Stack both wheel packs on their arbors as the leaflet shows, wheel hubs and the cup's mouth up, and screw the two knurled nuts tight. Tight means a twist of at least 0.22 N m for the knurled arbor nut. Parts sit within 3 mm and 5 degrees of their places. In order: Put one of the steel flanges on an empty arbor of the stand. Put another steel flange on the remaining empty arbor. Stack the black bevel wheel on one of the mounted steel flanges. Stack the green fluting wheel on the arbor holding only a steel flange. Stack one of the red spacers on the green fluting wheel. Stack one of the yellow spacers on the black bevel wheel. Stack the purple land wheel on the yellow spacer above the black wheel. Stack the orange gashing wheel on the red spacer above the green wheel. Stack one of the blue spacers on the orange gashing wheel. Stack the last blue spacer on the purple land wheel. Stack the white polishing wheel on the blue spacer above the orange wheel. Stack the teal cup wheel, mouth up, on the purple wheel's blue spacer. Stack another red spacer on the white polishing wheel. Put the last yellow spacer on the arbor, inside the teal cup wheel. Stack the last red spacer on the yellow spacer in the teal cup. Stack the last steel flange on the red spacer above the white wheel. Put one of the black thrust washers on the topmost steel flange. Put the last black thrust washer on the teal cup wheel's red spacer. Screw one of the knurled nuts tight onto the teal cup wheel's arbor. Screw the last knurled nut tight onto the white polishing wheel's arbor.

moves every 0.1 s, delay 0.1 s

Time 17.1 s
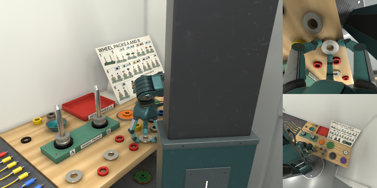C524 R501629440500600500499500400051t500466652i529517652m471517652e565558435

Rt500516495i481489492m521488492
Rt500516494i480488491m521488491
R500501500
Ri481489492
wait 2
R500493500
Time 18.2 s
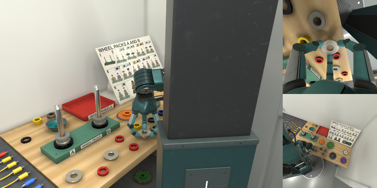C524 R499620441500600500503500400046t500469652i527516652m473516652e565558434

R481452509500487500500
R478449511500486500500
R477449512500486500500
R476451514501488500500
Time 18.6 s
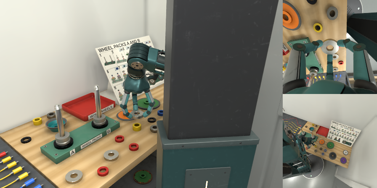C524 R491600445500600499521499402046t500469652i527516652m473516652e558560429

R475453516501489500500
R471455517500490500500
R467459518500490499500
R460467518500490499500
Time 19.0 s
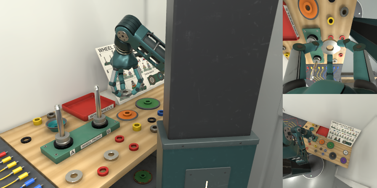C524 R479581451500600500536500407046t500469652i527516652m473516652e537564429

R456476518500490500500
R454487517500491500500
R456496515501492500500
R465502511501495501500
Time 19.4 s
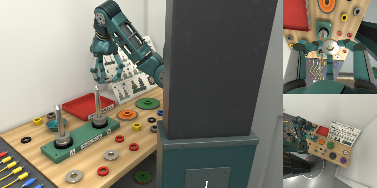C524 R461575458501600500547499412046t500469652i527516652m473516652e516562433

R477505507500497501500
R489504503
hold
hold
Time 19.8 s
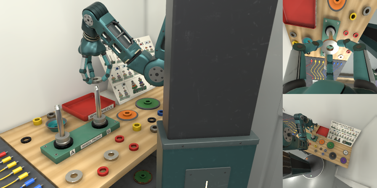C524 R454576460501600500550499413046t500469652i527516652m473516652e513561434

hold
hold
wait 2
R501506497
R502512495m521489491
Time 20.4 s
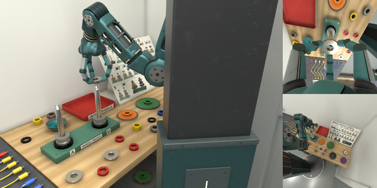C524 R454577460500600500550500413046t500469652i527516652m473516652e514561434

R502515496
R501516498m521489491
R501521499m521489491
R500526500m521489491
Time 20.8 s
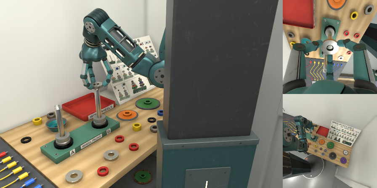C524 R455583458500600500550500413046t500469652i527516652m473516652e518562432

R500532500m521490491
R500537500m521490491
R501537500m521490491
R500532500m521490491
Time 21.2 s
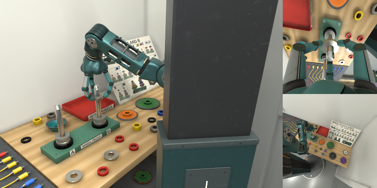C524 R455597458501600500550499413046t500469652i527516652m473516652e525563431

R500524500m521490491
R500515500m521490491
R501507500i481490492m521490491
Ri481490492m521490491
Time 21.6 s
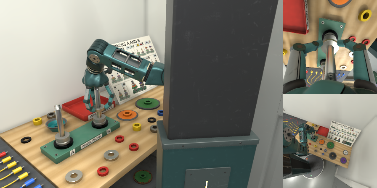C524 R455606458500600500550499413046t500469652i527516652m473516652e527563431

R500500500i481490492m521490491
Ri481490492m521490491
Rt500511497i485492495m516492494
R500499500t500504499i495497499m506497499
R500497500t500499500i501500500m499500500
R500489500t500499500
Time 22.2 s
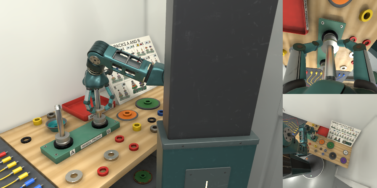C524 R455606458500600500550500413048t500468652i528516652m472516652e527563431

R500478500t500498500i501501500m499501500
R500464500t500497500i503502500m497502500
R500455500t500491500i508505500m492505500
R500454500t500487500i511506500m489506500
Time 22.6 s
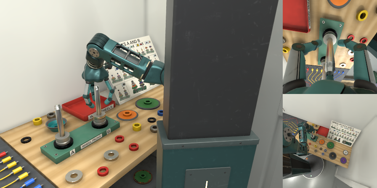C524 R455595458500600500550500413053t500465652i530517652m470517652e523563431

R499460498m491505500
R496468491500498499500
R491474482500497500500
R486478468500495500500
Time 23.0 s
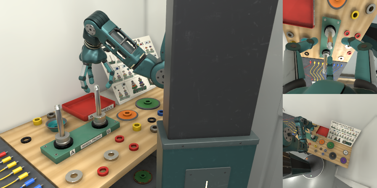C524 R454580456500600500551500414075t500454652i539523652m460523652e515561432

R483481456500494499500
R484491448500493499500
R487503446500494500500
R492516447499494500500
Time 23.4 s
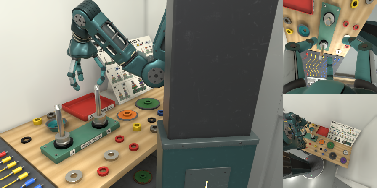C524 R448574438500600501558500419076t500453652i540523652m460523652e509559426

R496524448499494500500
R499531450499494500500
R500535452499494500500
R500538455499493500500
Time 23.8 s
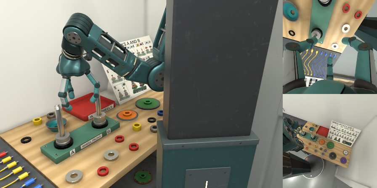C524 R447585417500600501565500424076t500453652i540523652m460523652e513560421

R498541458499492500500
R496545462499492501500
R495548466499492501500
R496549472499492501500
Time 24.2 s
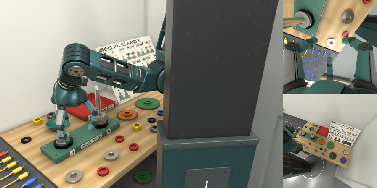C524 R446602400500600501573500431076t500453652i540523652m460523652e515561418

R496545478499493500500
R497536486499495500500
R498525492
R499513498
